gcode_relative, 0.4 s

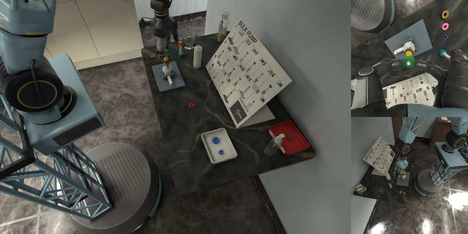R 571 153 921, 0 0 -100, 73 69 0, 24, tips 0 -26 158, 30 107 170, 0 21 160, -30 100 174. Camera 202 -561 1551, 27 48 -83, 84 -54 -4

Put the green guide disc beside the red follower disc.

G91 G1 X-1.5 Y-36.3 Z32.2 A0.2 B-1.3 C-8.4 S9.2
M100 (index) 0.0 -4.1 2.4
M100 (ring) 0.0 -2.3 0.8
